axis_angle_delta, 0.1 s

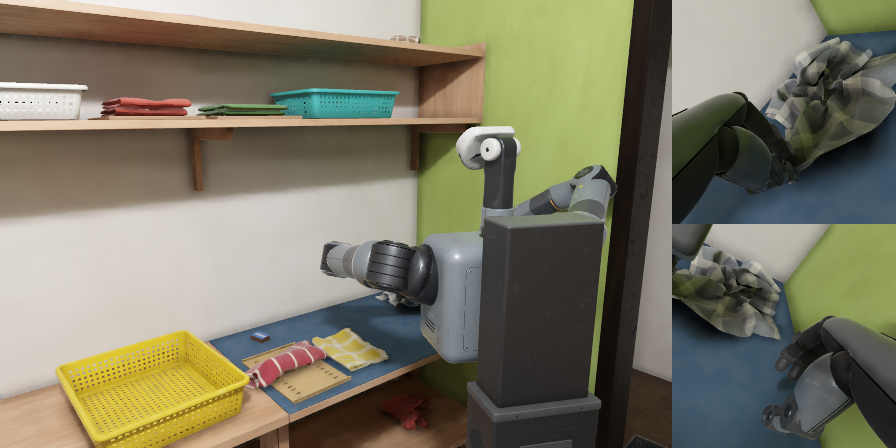R 600 -210 99, 6 0 -100, 100 -5 6, 40, tips 17 18 123, 26 74 124, 6 75 124, -15 76 121. L 666 -17 65, 12 2 -99, -98 -13 -12, 0, tips 15 -37 125, 24 -50 125, 6 -49 125, -13 -47 121. Base. Camera -868 504 663, 96 -17 -20, -18 -98 -2

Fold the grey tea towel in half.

right position: 0.0 0.0 0.0; gripper: 4.0; thumb: 0.0 0.0 0.0; index: 0.0 0.0 0.0; middle: 0.0 -0.1 0.0; ring: 0.0 0.0 0.0
left position: -1.1 0.9 0.5; rotation: 0.14 -0.42 0.90 1.1; gripper: 0.0; thumb: 0.4 -2.2 -0.8; index: -0.1 1.3 -0.5; middle: 0.0 0.6 -0.3; ring: 0.0 0.0 0.0
base: 0.0 0.0 0.0
